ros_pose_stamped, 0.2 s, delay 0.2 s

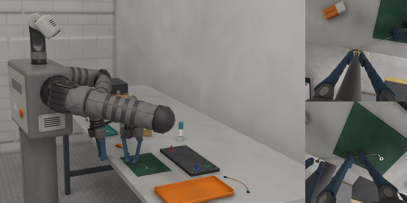R 368 -163 868, 1 0 -100, 53 -85 1, 18. L 284 -37 857, 19 8 -98, -12 -99 -10, 20. Camera -436 -1608 1585, 51 82 -26, 85 -53 3
right_pose: {position: {x: 0.3681, y: -0.1633, z: 0.8676}, orientation: {x: 0.961, y: 0.276, z: 0.003, w: 0.002}}
right_gripper: {position: 0.0176}
left_pose: {position: {x: 0.2845, y: -0.0371, z: 0.8570}, orientation: {x: -0.993, y: 0.065, z: -0.091, w: 0.046}}
left_gripper: {position: 0.0197}

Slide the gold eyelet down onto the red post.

right_pose: {position: {x: 0.3670, y: -0.1633, z: 0.8657}, orientation: {x: 0.961, y: 0.277, z: 0.001, w: 0.002}}
right_gripper: {position: 0.0180}
left_pose: {position: {x: 0.2862, y: -0.0372, z: 0.8512}, orientation: {x: -0.993, y: 0.064, z: -0.092, w: 0.046}}
